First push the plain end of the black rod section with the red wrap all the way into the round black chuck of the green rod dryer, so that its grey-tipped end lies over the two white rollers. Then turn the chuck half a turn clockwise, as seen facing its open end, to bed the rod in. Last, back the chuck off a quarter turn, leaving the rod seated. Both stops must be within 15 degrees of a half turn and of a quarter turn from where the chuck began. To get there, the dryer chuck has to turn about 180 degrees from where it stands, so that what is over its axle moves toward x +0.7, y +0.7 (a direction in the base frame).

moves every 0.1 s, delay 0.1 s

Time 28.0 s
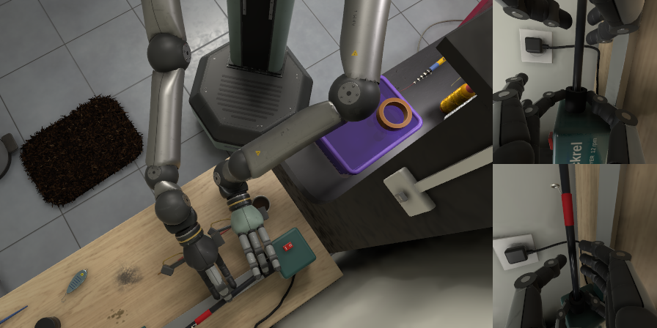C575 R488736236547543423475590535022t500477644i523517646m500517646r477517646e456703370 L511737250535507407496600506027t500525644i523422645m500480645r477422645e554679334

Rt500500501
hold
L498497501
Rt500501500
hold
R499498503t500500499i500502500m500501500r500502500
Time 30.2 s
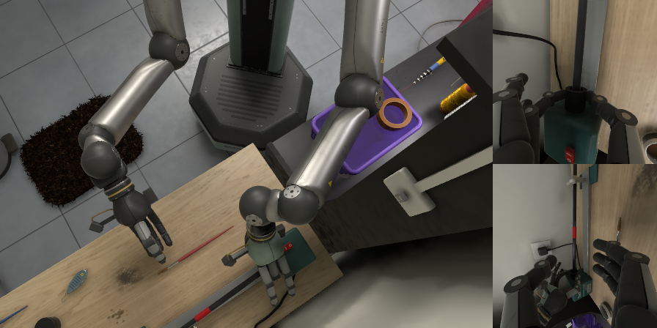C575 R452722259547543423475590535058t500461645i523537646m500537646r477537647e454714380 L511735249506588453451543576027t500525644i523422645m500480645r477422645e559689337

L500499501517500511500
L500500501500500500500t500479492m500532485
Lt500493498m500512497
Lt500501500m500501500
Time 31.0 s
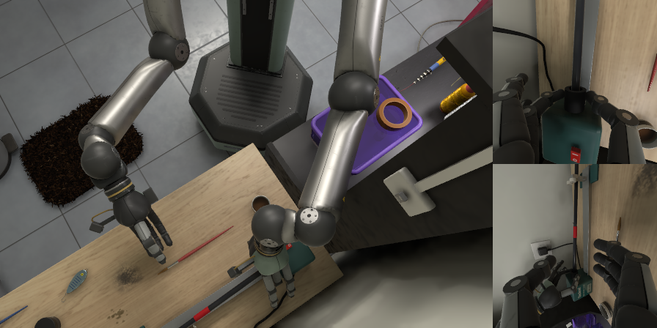C575 R452722258547543423475590535059t500461645i523537646m500538646r477538647e454714380 L511735248498594466448528581032t500526644i523422645m500477646r477422645e555682335

L501499502t500506500i500492496m500493501r500492496
Lt500508500i500486493m500492501r500486493
Lt500505501i500486492m500495501r500486492
Li500487491r500487491
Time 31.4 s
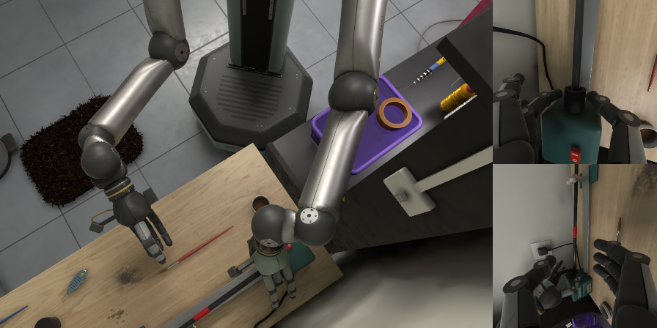C575 R452722258547543423475590535059t500461645i523537646m500538646r477538647e454714380 L511735248498594466448528581044t500531644i523412640m500470646r477412640e555682335

Li500488491m500499500r500488491
L500499502499500499500
L500499502497500497500i500495496r500495496
L500499502493499494500i500498498r500498498
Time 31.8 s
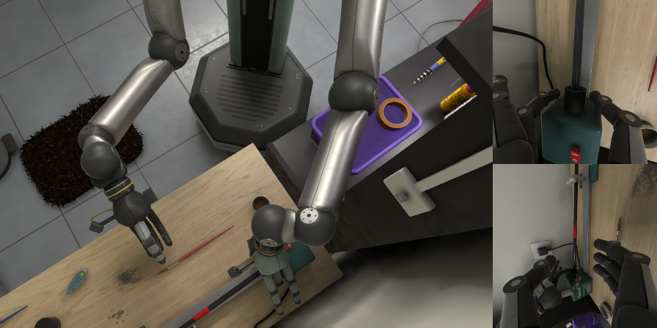C575 R452722258547543423475590535059t500461645i523537646m500538646r477538647e454714380 L511735248498594465448529581046t500533645i523400631m500469647r477400631e555682335

L499499502488499489500
L498500503485498485500i500499499r500499499
L498500504483498484500
R500499501 L498501504482498484500
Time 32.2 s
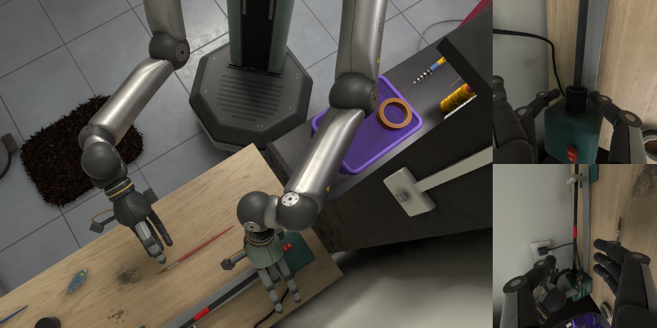C575 R452722258547543423475590535059t500461645i523537646m500538646r477538647e454714380 L511735248513586451453549573047t500533645i523398629m500469647r477398629e557688337

L499502504482497484500
L499502503482497485500
L498501502482497485500
L499501502482496486500
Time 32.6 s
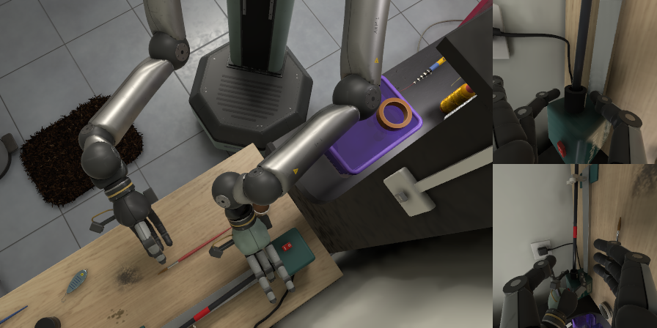C575 R452722258547543423475590535059t500461645i523537646m500538646r477538647e454714380 L511736249536561429467579552047t500533645i523398629m500469647r477398629e559690338

L499500502485497489500
L500500502490498492500
hold
L500499501499500499500
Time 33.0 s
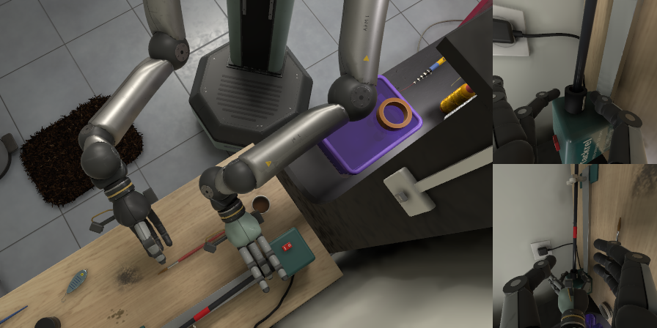C575 R452722258547543423475590535059t500461645i523537646m500538646r477538647e454714380 L511736249546541422477591535047t500533645i523398629m500469647r477398629e556687337

hold
hold
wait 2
L501500502
L501501501
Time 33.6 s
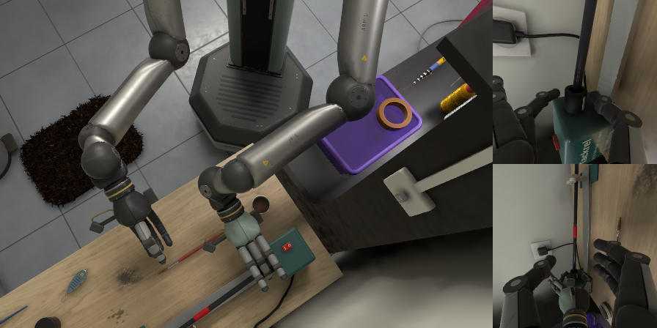C575 R452722258547543423475590535059t500461645i523537646m500538646r477538647e454714380 L511736249547540421478591534047t500533645i523398629m500469647r477398629e555687337

hold
hold
hold
L499497502
L499496502t500498500m500502500
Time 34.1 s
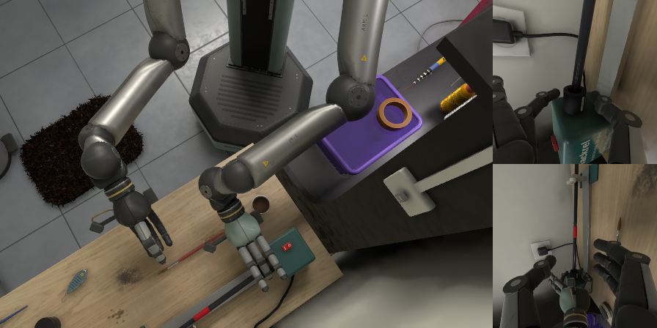C575 R452722258547543423475590535059t500461645i523537646m500538646r477538647e454714380 L511737249547540421478591534047t500533645i523398629m500469647r477398629e555687337

L499497502t500495500m500505500
Lt500491500m500508500
Lt500489500m500510500
Lt500496499m500505499
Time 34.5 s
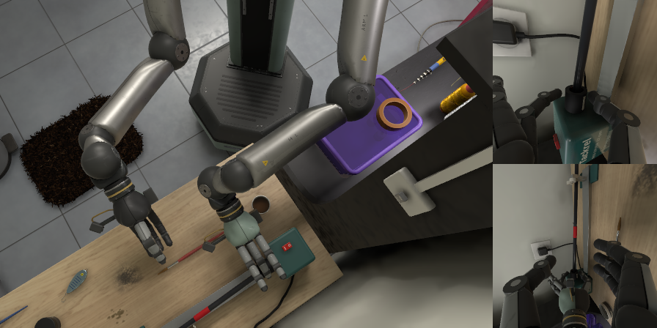C575 R452722258547543423475590535059t500461645i523537646m500538646r477538647e454714380 L510736249547540421478591534035t500527645i523398629m500474647r477398629e555687337

Lt500489496i500504503m500517494r500504503
Lt500479491i500506505m500531485r500506505
Lt500472487i500506505m500539479r500506505
L500498502501500500500i500506505m500537480r500506505
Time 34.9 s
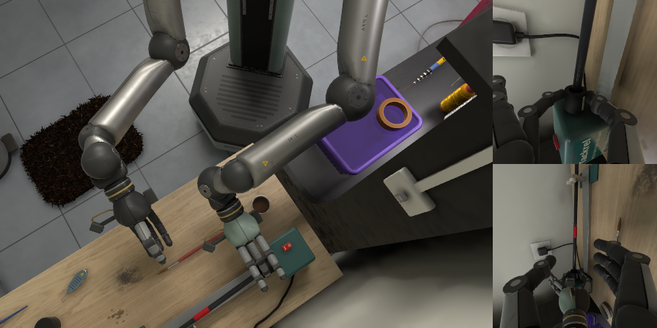C575 R452722258547543423475590535059t500461645i523537646m500538646r477538647e454714380 L510736249547540421478591534028t500524644i523401632m500479646r477401632e555687337

L500497502504500503500t500471487i500506505m500539479r500506505
L500497502508500506500i500507505r500507505
L501496501514500509500t500472488i500507504r500507504e498504502
L501495501519500512500i500507504r500507504
